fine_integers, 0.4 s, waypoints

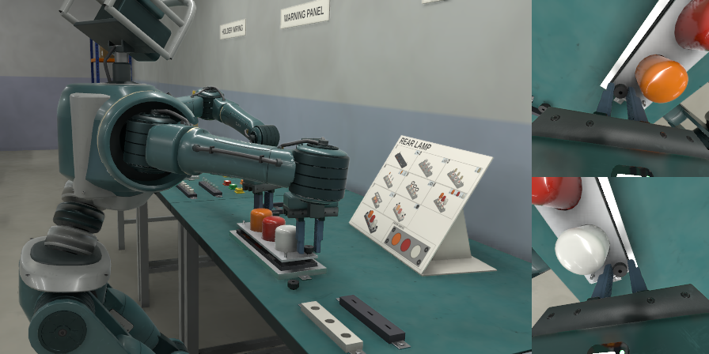R 394 -178 53, 0 0 -100, 99 -14 0, 27. L 392 86 55, 0 0 -100, -92 -39 0, 23. Base. Camera -113 -1164 419, 37 91 -19, 93 -37 2
39402,-17842,5285,23712,20604,-57,2693,39171,8587,5533,-26152,17334,-12,2269,0,0,0

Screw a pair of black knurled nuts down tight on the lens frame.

39448,-17817,5277,23352,21022,-57,2693,39220,8525,5242,-26492,16889,-119,3596,-13,-2,-2
